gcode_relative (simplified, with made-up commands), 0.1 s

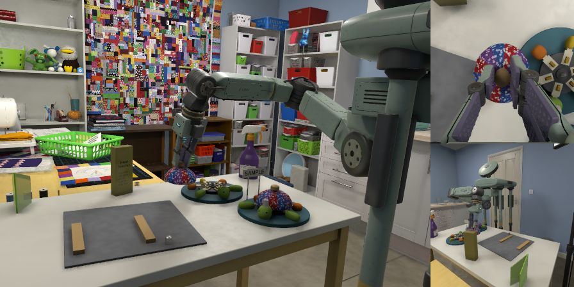R 656 301 130, 33 7 -94, 22 -98 0, 20. Base. Camera -240 722 365, 84 -51 -18, -51 -86 5

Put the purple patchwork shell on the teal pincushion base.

G91 G1 X1.0 Y-6.8 Z0.9 A0.0 B0.2 C-4.0 S18.1
